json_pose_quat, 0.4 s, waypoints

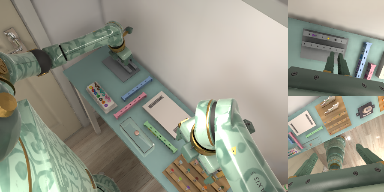R 398 -107 368, 0 0 -100, 0 -100 0, 110. L 468 451 78, 20 3 -98, 22 -98 2, 11. Base. Camera 211 -182 932, 25 43 -87, 88 -48 1
{"right": {"position": [0.398, -0.107, 0.368], "rotation": [0.001, 1.000, 0.000, -0.001], "gripper": 0.110}, "left": {"position": [0.468, 0.451, 0.078], "rotation": [0.003, -0.989, -0.111, -0.101], "gripper": 0.011}, "base": [0.000, 0.000, 0.000]}

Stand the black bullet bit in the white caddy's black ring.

{"right": {"rotation": [0.000, 1.000, 0.000, -0.002]}, "left": {"position": [0.506, 0.469, 0.072], "rotation": [0.009, -0.988, -0.114, -0.104]}}
